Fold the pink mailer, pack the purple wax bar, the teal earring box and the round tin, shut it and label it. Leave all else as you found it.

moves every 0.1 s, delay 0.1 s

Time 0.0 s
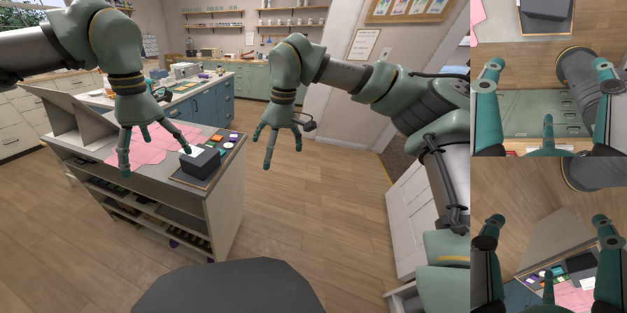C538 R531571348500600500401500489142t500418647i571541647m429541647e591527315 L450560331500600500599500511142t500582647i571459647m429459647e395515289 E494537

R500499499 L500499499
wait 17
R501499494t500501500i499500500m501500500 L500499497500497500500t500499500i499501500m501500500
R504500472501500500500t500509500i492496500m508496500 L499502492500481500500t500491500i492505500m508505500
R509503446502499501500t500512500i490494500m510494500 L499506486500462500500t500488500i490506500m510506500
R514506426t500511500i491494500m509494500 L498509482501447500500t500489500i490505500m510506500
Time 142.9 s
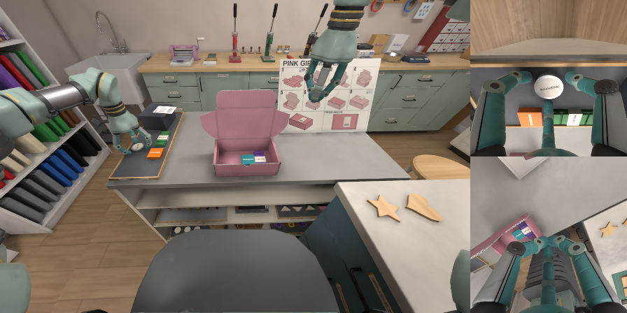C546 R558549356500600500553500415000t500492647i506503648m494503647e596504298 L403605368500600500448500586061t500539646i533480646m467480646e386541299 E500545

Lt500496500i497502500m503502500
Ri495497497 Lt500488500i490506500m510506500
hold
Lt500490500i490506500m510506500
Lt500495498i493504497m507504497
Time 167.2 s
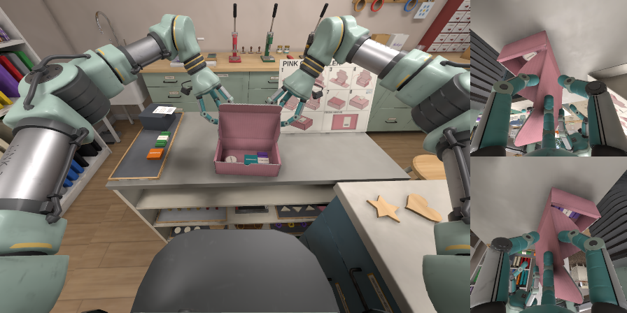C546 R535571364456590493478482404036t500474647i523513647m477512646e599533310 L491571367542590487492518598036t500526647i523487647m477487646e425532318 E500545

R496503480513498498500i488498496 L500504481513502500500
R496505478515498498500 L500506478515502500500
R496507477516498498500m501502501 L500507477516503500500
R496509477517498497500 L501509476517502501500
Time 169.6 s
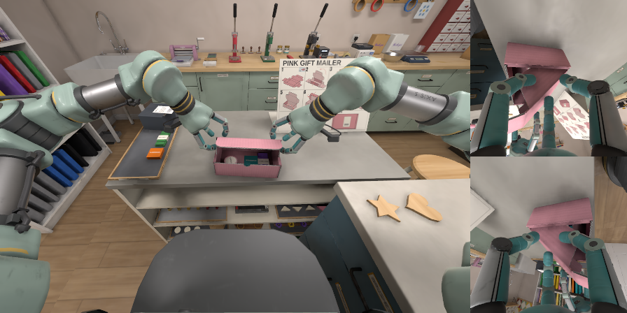C546 R539582348464587533423493436037t500474647i523515647m477513646e621544295 L486580352540587527441503581047t500531647i528481647m474485646e399544310 E500545

Rm502500500 L495458486486491492500i505500500
R499499498i499498500 L493460476478478488500i502501500
L509468471475474496500
Rm503501500 L538477469473476513500
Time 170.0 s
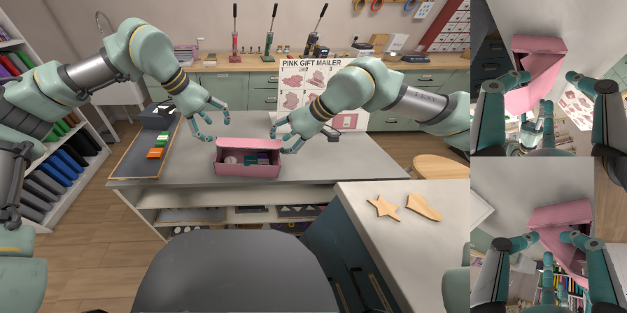C546 R539582348464587533423493436038t500474647i523515647m476512647e621544295 L485568349545587519444511582064t500540647i535479647m465480646e399538309 E500545

L558488474472482527500
L562498483472489532500
L554505492473494530500
L546509496474497526500
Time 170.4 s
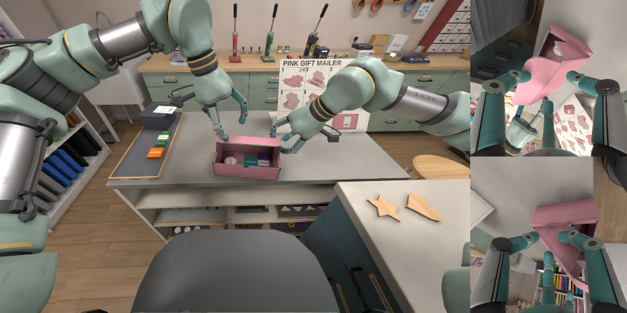C546 R539582348464587533423493436036t500474647i523514647m477513647e621544296 L499564341524597498424520562065t500541647i535480647m465480646e422524315 E500545

R501497501i500499500m503500499 L535512497479498520500
R505493505499499500500 L522516498
R509492514498491499500e499492500 L509517498495499505500
R511494524497478498500m499500500 L502515499
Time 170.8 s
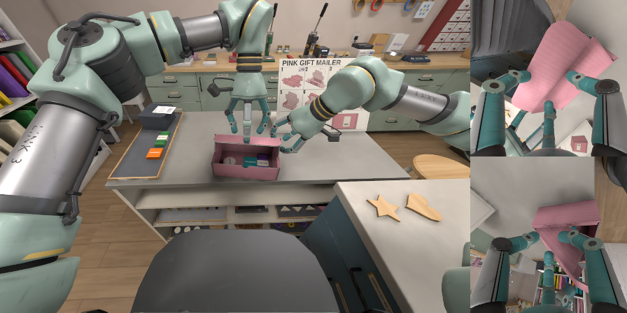C546 R539582348464587533424493436035t500474647i523513647m479513646e620544295 L510567339499596474418514555065t500541647i535480647m465480646e451519317 E500545

R508497534496466497500 L499511499
R502502541495460497500
R493505546496458497500
R471517547502457495500 Li500500499
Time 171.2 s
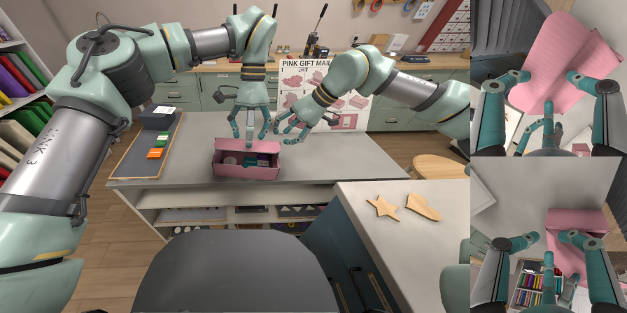C546 R543581357459590517445491417035t500474647i523513647m478513646e616541299 L511572339498596473417514554065t500541647i535480647m465480646e453522318 E500545

R448530546509458493500
R433537534511466492500 L498499498i499500499
R430536520509477492500 L498499498501500500500
R444526506506488494500 L498500496510500499500i499500500
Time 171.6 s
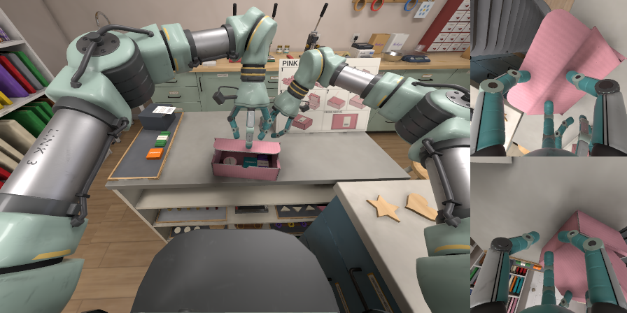C546 R530589372461592501488496401036t500474647i523513647m478513646e594542314 L511572339498596473417514554065t500540647i536480646m465480646e452522318 E500545

R462515497 L499501493521500499500
R480507493 L499502492529500498500
R490502492 L499503492532500497500i499501501
L500505493533500497500
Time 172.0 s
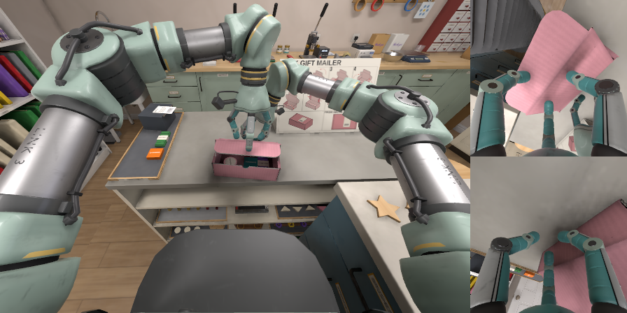C546 R516596373465594502498501400036t500474647i523513647m478513646e583544319 L511573338498599490417505556066t500541647i536479646m465480646e447520317 E500545

L500507495532500497500
L500507497530500497500
L500508499527500497500i498502500
L500508502522500498500
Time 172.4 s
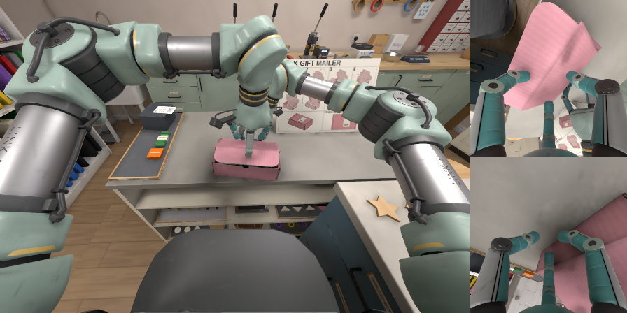C546 R515597372465594502498502400036t500474647i523513647m478513646e583544319 L511575338501597525417487555066t500541647i536479647m465480646e441519317 E500545

L500508504517500499500
L500505504
hold
hold
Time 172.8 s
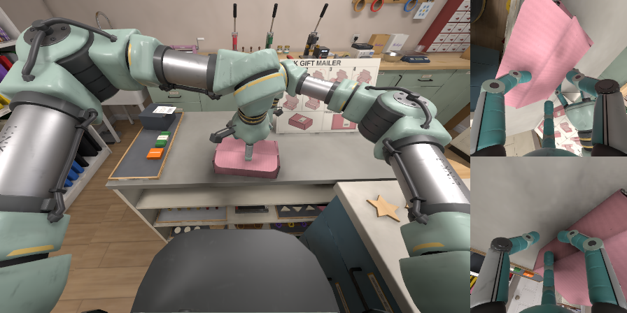C546 R515597372465594502498502400035t500474647i523512647m478513646e583544319 L512577340503589545417477551065t500541647i535480647m465480646e440518317 E500545

hold
L499500499501500500500
hold
Li500500501
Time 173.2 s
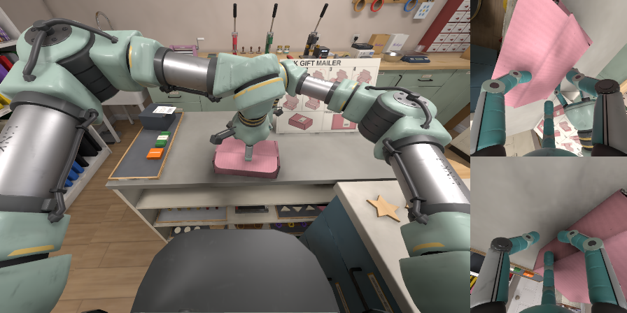C546 R515597372465594502498502400035t500474647i523512647m478513646e583544319 L512577340503589546417477551064t500541647i534480646m465480646e440518317 E500545

hold
L499496503494501500500i501499500
L498490511482504502500
L498483515470506503500
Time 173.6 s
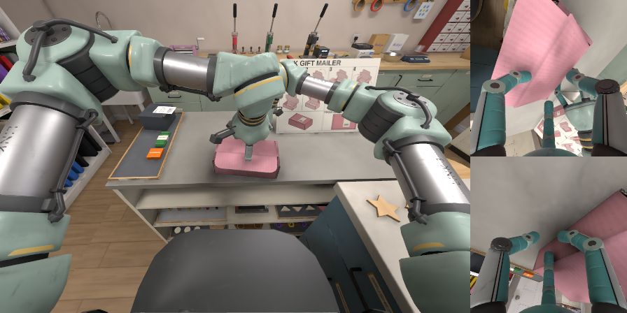C546 R515597372465594502498502400035t500474647i523512647m478513646e583544319 L511577340503590543417478552065t500541647i535480647m465480646e440519317 E500545

L499479512464505503500
L500478503463503503500
L499479491464501503500
L498479480467501503500
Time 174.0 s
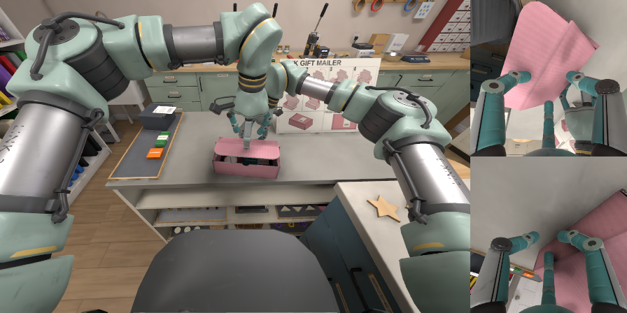C546 R515597372465594502498502400035t500474647i523512647m478513646e583544319 L511572343500600506420496560065t500541647i535480646m465480646e443518316 E500545

L497478470469500503500
L496479465472500502500
L496482464476500502500
L496487470482500502500
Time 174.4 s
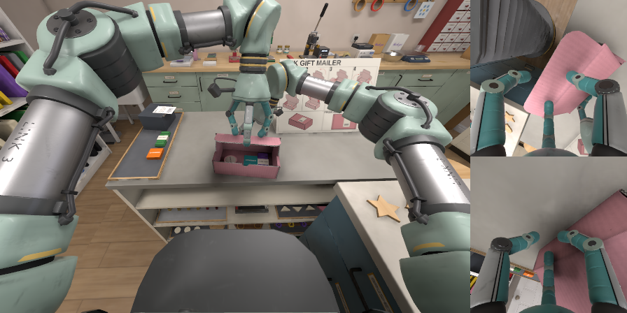C546 R515597372465594502498502400035t500474647i523512647m478513646e583544319 L510565333497596472420514559065t500541647i535479647m465480646e450516315 E500545

L497493480489500502500
hold
hold
L499499497499500500500
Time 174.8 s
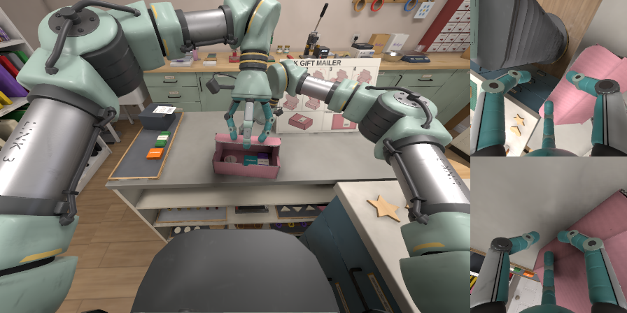C546 R515597372465594502498502400035t500474647i523512647m478513646e583544319 L509563327495592460420520556065t500541647i535479647m465480646e451515315 E500545

L499499498
L499500497
L498504489499500500500
L496508480
L496511477498500500500
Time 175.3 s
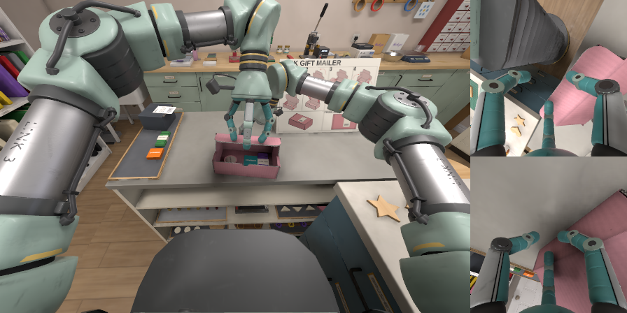C546 R515597372465594502498502400035t500474647i523512647m478513646e583544319 L509563326495591459420521556065t500541647i535479647m465480646e451516315 E500545

L496512479497500500500
L498512487498500500500
L499511494500500500500e496514505
L499513498504500499500
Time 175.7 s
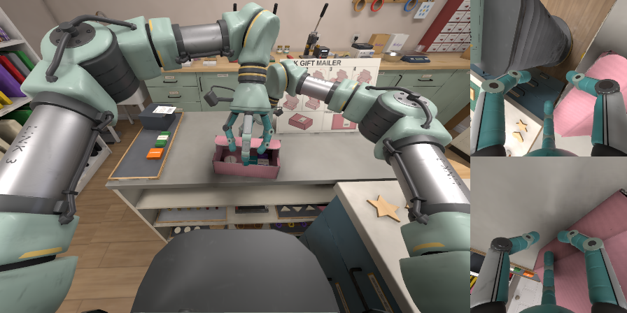C546 R515597372465594502498502400035t500474647i523512647m478513646e583544319 L508567320495590457420522556065t500541647i535479647m465480646e447519317 E500545

L499517498507500499500
L499521499509500499500m499500501
L499524500511500499500
L500525504512499499500
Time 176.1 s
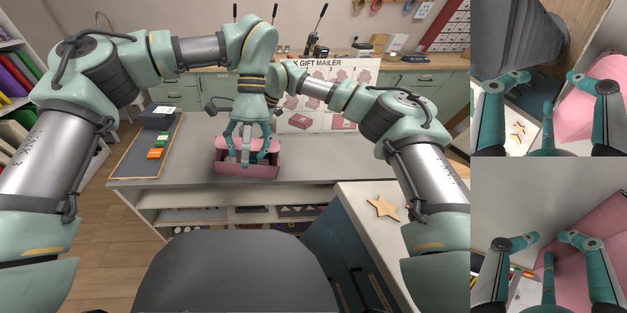C546 R515597372465594502498502400035t500474647i523512647m478513646e583544319 L508572319495593462420519557064t500541647i535479647m467479646e445523319 E500545

L500524506512499498500
Ri500502499 L501518506509500499500m497502500
L500510504505500499500m496502500
Ri499502500 Lm495503500
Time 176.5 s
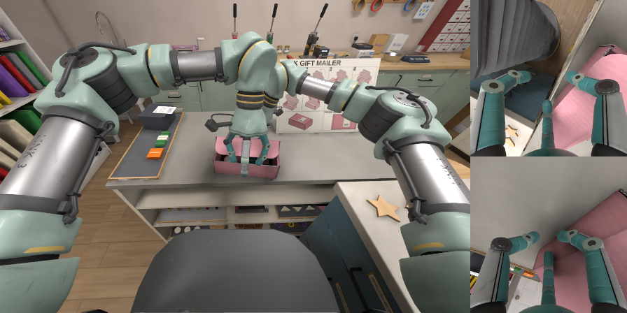C546 R515597372465594502498502400035t500474647i523511647m478512646e583544319 L509580321497597474420513559064t500540647i535479647m467478647e442527320 E500545

Ri500503500m499501501
Lm495503500
Lm494503500
Ri500503501 L499501500504500500500
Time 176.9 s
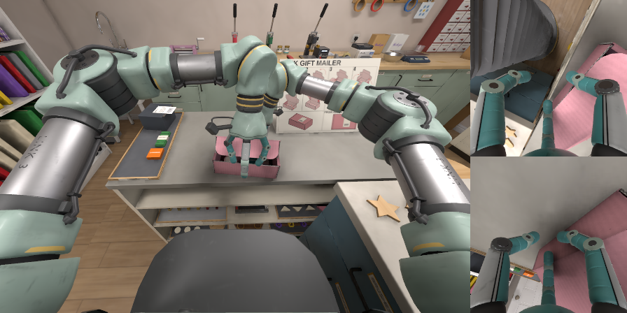C546 R515597372465594502498502400035t500474647i522512646m478512647e583544319 L509581322497597476421513559064t500540647i535479647m467479647e442528320 E500545

Ri500504501 L499505500511500499500t500501500
L499509501517499498500m494502500
Rm500501500 L499512504518499498500m493502500
L500514508517499498500
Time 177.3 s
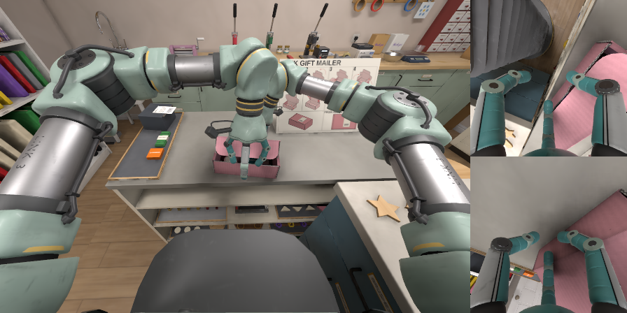C546 R515597372465594502498502400035t500474647i522512647m477513647e583544319 L509583322498599484421508561065t500541647i535479647m466480646e440527320 E500545

L501515512514499498500
L501514515512499499500t500499500m494502501
L501513516511500499500m495502501
L501510516512500499500
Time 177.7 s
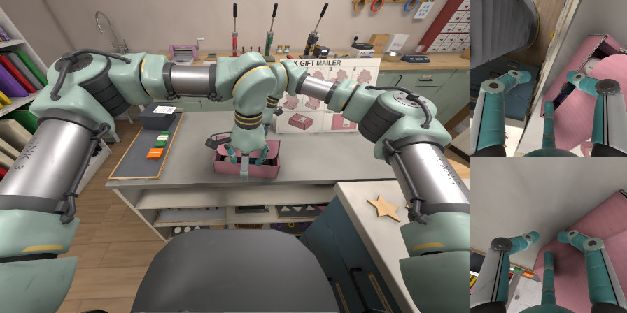C546 R515597372465594502499502400035t500474647i522512647m478513647e583544319 L509588325501600501421500561066t500541647i535479647m464480647e439529320 E500545

L501508515512500499500
Ri500504500m500501499 L501506512511499499500m498501500
L500503508
hold
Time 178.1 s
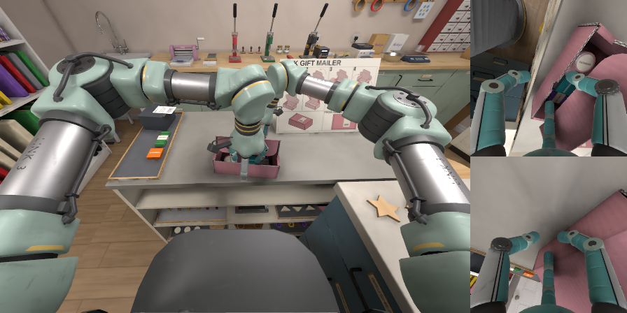C546 R515597372465594502498502400035t500474647i522513647m478513647e583544319 L510591331502599514421493561066t500540647i535479647m463480647e438529320 E500545

Ri501504501 Lm499501500
hold
hold
Rm500501501 L500501503508499499500m499501499
L501503507514500498500m500502499
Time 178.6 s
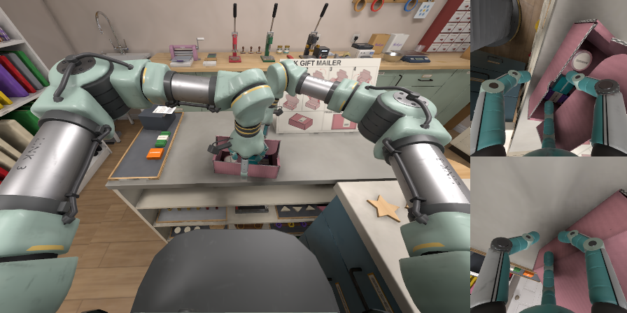C546 R515597372465594502499502400036t500474647i523513647m478513646e583544319 L510592332502598517421491560066t500540647i535479647m463480647e438529320 E500545

Ri500503500 L501503507515500498500
L500501503509500499500
L499497494496499501500m498501500
L498492485485499502500
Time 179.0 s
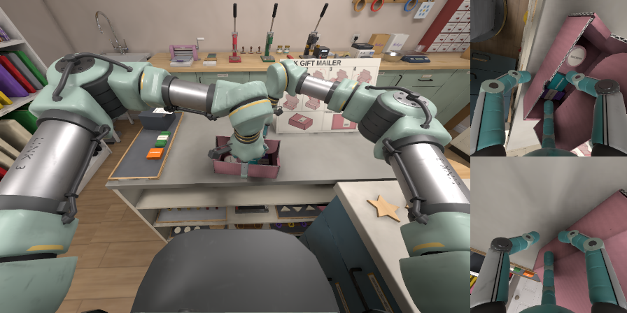C546 R515597372465594502499502400036t500474647i523513647m478513647e583544319 L510593334505595530421485559065t500540647i535479647m465480646e438529320 E500545

L497488477479499503500
L497484474478500503500m498501501
L497480473481500502500
Ri500502499 L497476475485500502500
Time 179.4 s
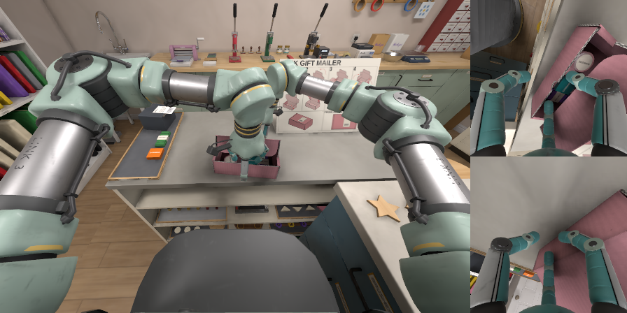C546 R515597372465594502498502400036t500474647i523514647m478513647e583544319 L509590328502599514421493560065t500540647i535479647m465480646e438528320 E500545

Rm500499500 L497472477490500501500
Ri499501500 L497468480493500501500
Ri499500500 L498463489497500500500m499500500
Ri500499500 L500459500500500500500m501499500
